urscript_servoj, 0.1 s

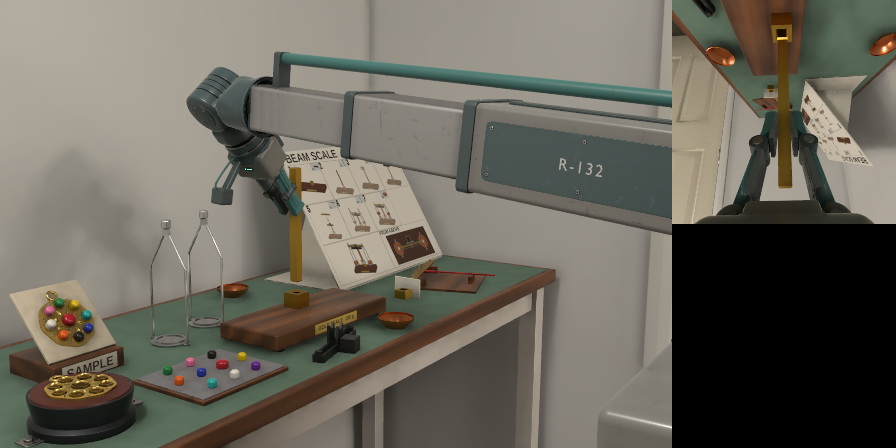R joints 7 96 154 160 -42 -90 -98, 810 -251 204, -2 -67 -74, 100 -2 0, 13. Torso joints 626. Base. Camera -23 765 385, 58 -80 -16, -81 -59 0
servoj([0.1295, 1.6710, 0.154, 0.160, -0.7255, -1.5758, -1.7179])
rq_move(219)
set_torso([0.626])
set_base([0.000, 0.000, 0.0000])

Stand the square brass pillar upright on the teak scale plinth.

servoj([0.1296, 1.6618, 0.154, 0.160, -0.7256, -1.5686, -1.7114])
rq_move(255)
